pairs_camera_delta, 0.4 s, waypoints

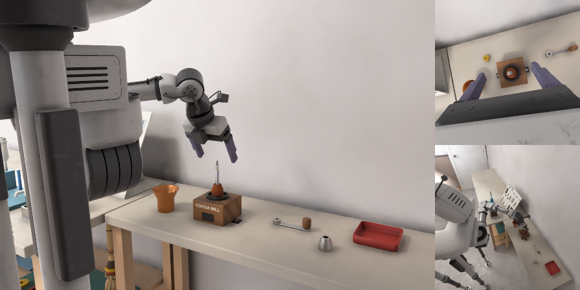R -3 27 1022, 28 75 60, 84 11 -53, 97. Base. Camera 425, -1 -98 -21

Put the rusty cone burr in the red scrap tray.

position x=-1 y=+38 z=+8 grip=-40 | base forward=+0 left=+0 turn_left=+0.0
